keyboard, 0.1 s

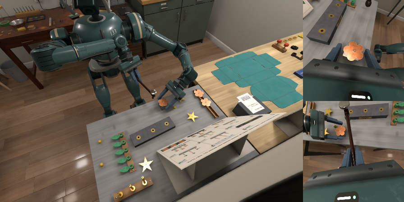R -84 545 549, 38 82 -42, -75 1 -66, 12. L 51 655 490, -68 60 -43, -53 1 85, 70. Base. Camera 694, -2 79 61, 100 2 0

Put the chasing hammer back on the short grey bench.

R> a1 r2 s1 x12 L> d1 r2 w1
